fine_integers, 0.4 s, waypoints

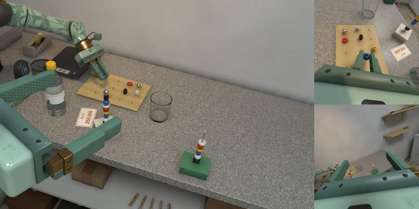R 373 -215 1447, 80 60 -7, 60 -80 -3, 110. L 482 513 965, 48 -59 -65, -77 -63 0, 18. Base. Camera 375 -514 1699, 25 73 -64, 97 -23 11
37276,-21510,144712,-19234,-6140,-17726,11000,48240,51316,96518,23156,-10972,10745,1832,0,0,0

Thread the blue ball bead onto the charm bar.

37307,-21543,144692,-19236,-6137,-17720,11000,52965,43930,100677,24060,-9651,11058,1234,-1,16,-4
